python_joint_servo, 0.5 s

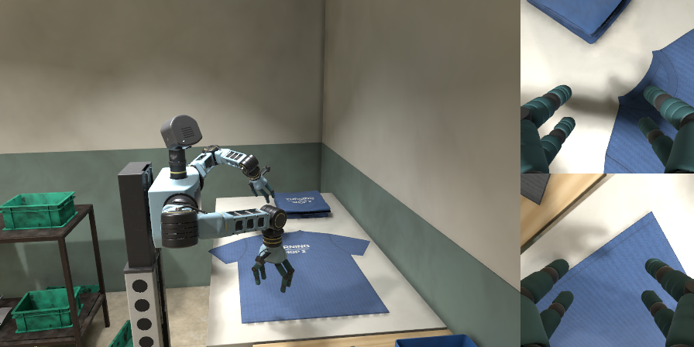R joints -8 106 8 126 -78 80 73, 368 -340 143, 0 0 -100, -81 58 0, 73, tips 19 -45 131, 19 44 131, -19 44 131, -19 -44 131. L joints 119 75 -108 137 -109 103 2, 409 334 206, 35 43 -84, 60 -79 -16, 69, tips 19 43 131, 19 -42 131, -19 -42 131, -19 42 131. Torso joints 668. Base. Camera 244 -1409 801, 8 96 -27, 100 -9 -2
right.servo_j([-0.148, 1.852, 0.138, 2.198, -1.358, 1.396, 1.273])
right.gripper.move(0.073)
right.move_thumb(0.019, -0.045, 0.131)
right.move_index(0.019, 0.044, 0.131)
right.move_middle(-0.019, 0.044, 0.131)
right.move_ring(-0.019, -0.044, 0.131)
left.servo_j([2.080, 1.304, -1.885, 2.392, -1.903, 1.803, 0.028])
left.gripper.move(0.069)
left.move_thumb(0.019, 0.043, 0.131)
left.move_index(0.019, -0.042, 0.131)
left.move_middle(-0.019, -0.042, 0.131)
left.move_ring(-0.019, 0.042, 0.131)
torso.move(0.668)
base.move(0.000, 0.000, 0.000)

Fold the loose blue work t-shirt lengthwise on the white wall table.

right.servo_j([-0.328, 1.909, 0.213, 2.199, -1.382, 1.280, 1.095])
right.gripper.move(0.061)
right.move_thumb(0.019, -0.041, 0.131)
right.move_index(0.019, 0.038, 0.131)
right.move_middle(-0.019, 0.038, 0.131)
right.move_ring(-0.019, -0.038, 0.131)
left.servo_j([1.968, 1.244, -1.881, 2.321, -1.758, 1.731, 0.415])
left.gripper.move(0.063)
left.move_thumb(0.019, 0.041, 0.131)
left.move_index(0.019, -0.040, 0.131)
left.move_middle(-0.019, -0.040, 0.131)
left.move_ring(-0.019, 0.040, 0.131)
